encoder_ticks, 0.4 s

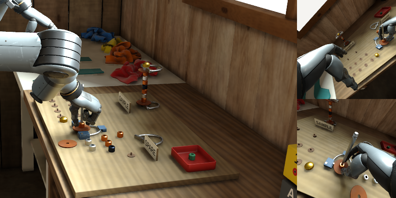R joints 86 50 -104 121 35 -54 125, 520 37 58, -5 33 -94, 99 -8 -8, 12, tips 17 26 123, 25 64 125, 6 45 64, -14 43 57. L joints 14 39 16 144 52 -115 23, 441 301 240, -1 0 -100, -99 16 1, 96, tips 17 13 122, 29 -106 123, 6 -107 125, -18 -107 121. Torso joints 672. Base. Camera 116 -1359 630, 39 87 -32, 92 -39 7
3026,2616,866,3423,2450,1433,3475,12,17,26,123,25,64,125,6,45,64,-14,43,57,2206,2493,2231,3683,2635,740,2308,96,17,13,122,29,-106,123,6,-107,125,-18,-107,121,672,0,0,2048

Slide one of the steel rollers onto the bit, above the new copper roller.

3041,2804,834,3523,2448,1498,3408,17,17,23,123,25,70,125,6,44,74,-13,41,65,2208,2493,2232,3683,2637,737,2309,96,17,13,122,29,-106,123,6,-107,125,-18,-107,121,670,0,0,2048
